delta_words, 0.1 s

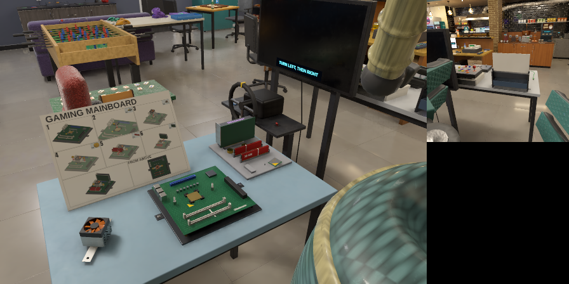R 537 241 854, 68 7 73, 68 31 -66, 112. Base. Camera 651, -1 49 87, 100 1 0

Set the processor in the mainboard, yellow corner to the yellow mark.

R left 1 down 1 away 1 B500500500
